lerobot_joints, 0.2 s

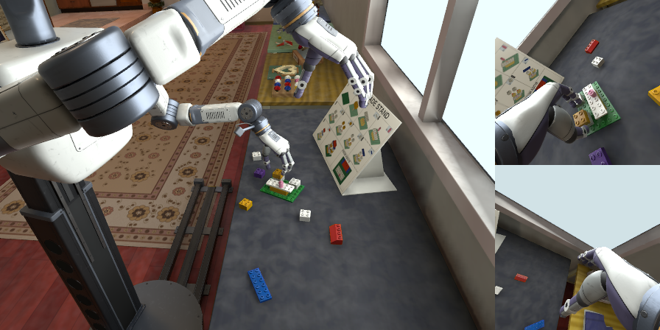R joints 109 3 -84 71 -109 88 -113, 620 77 491, 0 0 -100, 100 0 0, 96, tips 15 -12 123, 21 106 124, 4 106 125, -13 107 122, -28 104 102. L joints -15 35 15 108 48 -62 -18, 437 401 68, 1 -1 -100, -97 25 -2, 47, tips 15 -15 124, 23 -77 126, 6 -77 125, -10 -42 58, -22 -41 53. Torso joints 761. Base. Camera 663 -511 734, -28 77 -57, 95 31 -6
{"right_j1.pos": 108.7, "right_j2.pos": 3.4, "right_j3.pos": -84.1, "right_j4.pos": 70.9, "right_j5.pos": -108.8, "right_j6.pos": 88.4, "right_j7.pos": -113.2, "right_grip.pos": 100, "right_thumb_x.pos": 14.9, "right_thumb_y.pos": -12.0, "right_thumb_z.pos": 123.1, "right_index_x.pos": 21.1, "right_index_y.pos": 105.6, "right_index_z.pos": 124.2, "right_middle_x.pos": 3.9, "right_middle_y.pos": 106.3, "right_middle_z.pos": 125.3, "right_ring_x.pos": -12.6, "right_ring_y.pos": 106.7, "right_ring_z.pos": 121.6, "right_little_x.pos": -28.1, "right_little_y.pos": 104.4, "right_little_z.pos": 102.2, "left_j1.pos": -14.8, "left_j2.pos": 34.8, "left_j3.pos": 15.0, "left_j4.pos": 108.3, "left_j5.pos": 48.4, "left_j6.pos": -62.4, "left_j7.pos": -17.6, "left_grip.pos": 48, "left_thumb_x.pos": 14.5, "left_thumb_y.pos": -15.3, "left_thumb_z.pos": 124.3, "left_index_x.pos": 23.2, "left_index_y.pos": -76.7, "left_index_z.pos": 125.6, "left_middle_x.pos": 6.1, "left_middle_y.pos": -77.1, "left_middle_z.pos": 125.1, "left_ring_x.pos": -10.0, "left_ring_y.pos": -42.2, "left_ring_z.pos": 58.4, "left_little_x.pos": -21.9, "left_little_y.pos": -41.2, "left_little_z.pos": 53.2, "t1.pos": 760.6, "forward.pos": 0.0, "left.pos": 0.0, "turn_left.pos": 0.0}

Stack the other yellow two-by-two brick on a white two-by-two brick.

{"right_j1.pos": 108.7, "right_j2.pos": 3.4, "right_j3.pos": -84.1, "right_j4.pos": 70.9, "right_j5.pos": -108.8, "right_j6.pos": 88.4, "right_j7.pos": -113.2, "right_grip.pos": 100, "right_thumb_x.pos": 14.9, "right_thumb_y.pos": -12.0, "right_thumb_z.pos": 123.1, "right_index_x.pos": 21.1, "right_index_y.pos": 105.6, "right_index_z.pos": 124.3, "right_middle_x.pos": 3.9, "right_middle_y.pos": 106.3, "right_middle_z.pos": 125.3, "right_ring_x.pos": -12.6, "right_ring_y.pos": 106.7, "right_ring_z.pos": 121.6, "right_little_x.pos": -28.1, "right_little_y.pos": 104.3, "right_little_z.pos": 102.2, "left_j1.pos": -18.4, "left_j2.pos": 31.8, "left_j3.pos": 12.8, "left_j4.pos": 117.4, "left_j5.pos": 42.3, "left_j6.pos": -64.7, "left_j7.pos": -11.9, "left_grip.pos": 50, "left_thumb_x.pos": 15.4, "left_thumb_y.pos": -15.0, "left_thumb_z.pos": 124.2, "left_index_x.pos": 23.8, "left_index_y.pos": -77.8, "left_index_z.pos": 125.5, "left_middle_x.pos": 6.0, "left_middle_y.pos": -78.2, "left_middle_z.pos": 125.0, "left_ring_x.pos": -10.0, "left_ring_y.pos": -41.2, "left_ring_z.pos": 62.4, "left_little_x.pos": -20.8, "left_little_y.pos": -39.5, "left_little_z.pos": 57.6, "t1.pos": 760.5, "forward.pos": 0.1, "left.pos": -0.2, "turn_left.pos": 0.0}
